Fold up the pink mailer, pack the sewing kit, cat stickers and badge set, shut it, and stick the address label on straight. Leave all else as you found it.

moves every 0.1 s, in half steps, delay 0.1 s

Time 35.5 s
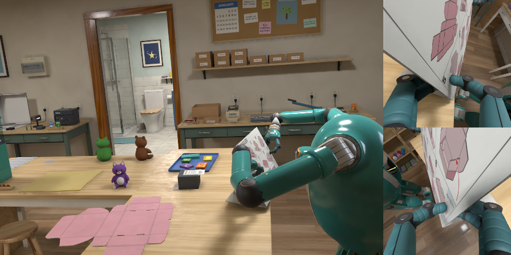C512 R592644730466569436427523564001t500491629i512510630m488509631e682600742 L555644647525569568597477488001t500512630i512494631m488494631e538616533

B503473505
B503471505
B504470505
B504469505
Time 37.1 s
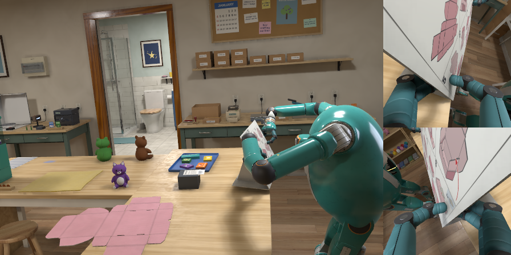C512 R599644780471569434422523559001t500491629i512510630m488509631e687600800 L567644695520569570597477495001t500512630i512494631m488494631e558616582

B505460507
B505459507
B505459507
B505459507
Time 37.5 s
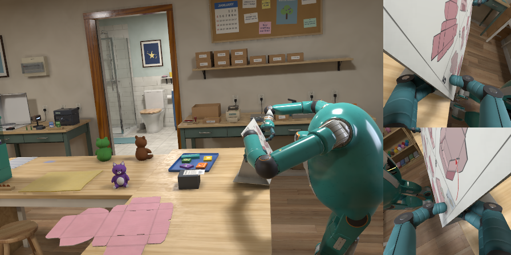C512 R600644798473569433421523557001t500491629i512510630m488509631e688601818 L570644712519569570597477497001t500512630i512494631m488494631e564616597

B505459507
B505459507
B505459508
B505459508
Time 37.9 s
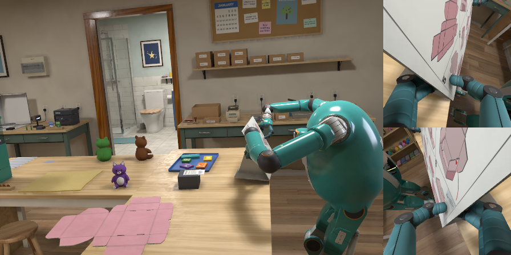C512 R601644814474569433420523555001t500491629i512510630m488509631e689601836 L573644727517569571597477499001t500512630i512494631m488494631e569616612

B505459507
B505460507
B505460507
Li500506496m500507495 B505460507
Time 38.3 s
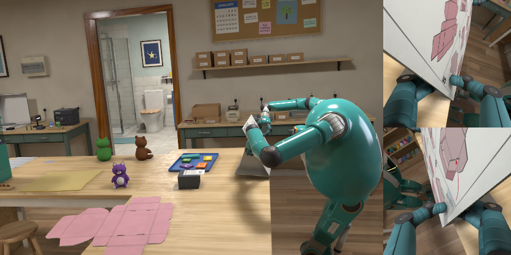C512 R602644830475569432419523553001t500491629i512510630m488509631e689601855 L576644743515569571597477501001t500512630i512494631m488494631e575616628

B505461507
B505461507
B504462506
B504463506
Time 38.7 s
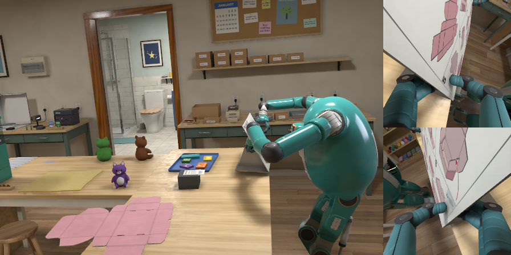C512 R602644846477569432418523551001t500491629i512510630m488509631e689601872 L578644758514569571597477503001t500512630i512494631m488494631e579616643

B505463507
B505464507
B504466506
B504467506
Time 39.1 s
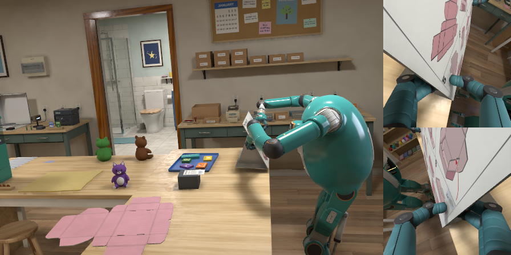C512 R602644860478569431417523550001t500491629i512510630m488509631e688600888 L580644772512569572597477505001t500512630i512494631m488494631e583616657

B504467506
B504468505
B504469505
B503471505
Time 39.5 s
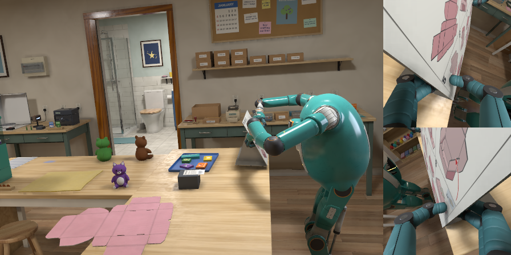C512 R602644873479569431416523548001t500491629i512510630m488509631e687601903 L581644784511569572597477507001t500512630i512494631m488494631e586616670

B503472505
B503473505
B503474505
B503476504
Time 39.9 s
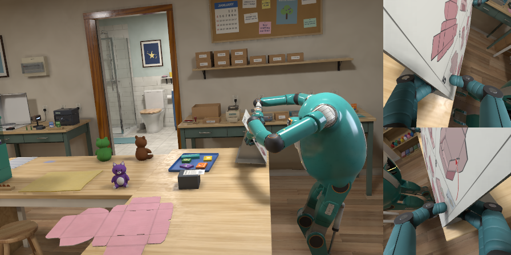C512 R601644885480569431415523547001t500491629i512510630m488509631e687601915 L582644795510569572597477508001t500512630i512494631m488494631e589616681

B503478504
B503479504
B502481503
B502482503
